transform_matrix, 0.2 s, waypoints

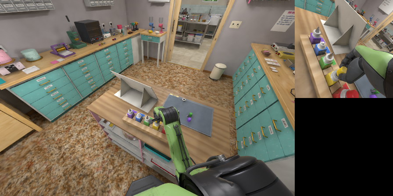R 440 -188 150, 0 0 -100, 99 -15 0, 17, tips 15 31 124, 24 61 125, 7 63 125, -10 43 55. Base. Head -17 46. Camera 127 -24 709, 66 -21 -72, -30 -95 0
matrix: 0.151 0.989 -0.001 0.440 0.989 -0.151 0.001 -0.188 0.001 -0.001 -1.000 0.150; gripper: 0.017; thumb: 0.015 0.031 0.124; index: 0.024 0.061 0.125; middle: 0.007 0.063 0.125; ring: -0.010 0.043 0.055
base: 0.000 0.000 0.000
head: -0.301 0.801

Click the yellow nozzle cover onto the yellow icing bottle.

matrix: 0.137 0.991 0.002 0.440 0.991 -0.137 0.001 -0.189 0.002 0.002 -1.000 0.145; gripper: 0.002; thumb: 0.016 0.049 0.118; index: 0.022 0.052 0.123; middle: 0.006 0.054 0.122
base: 0.000 0.000 0.001
